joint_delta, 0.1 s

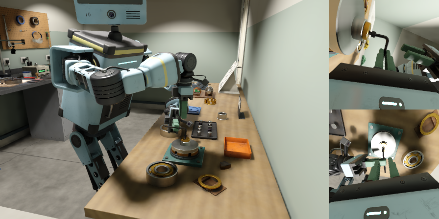R joints 103 34 -76 99 -93 102 31, 492 -158 189, 0 0 -100, 54 -84 0, 24. L joints 74 17 -91 97 -62 -20 36, 466 -163 130, 43 -90 5, 9 10 99, 6. Torso joints 468. Base. Camera 773 -982 478, -38 87 -30, 92 40 0

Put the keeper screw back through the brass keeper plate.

R500499500499500500500500 L505499489497490493475494 B500500500
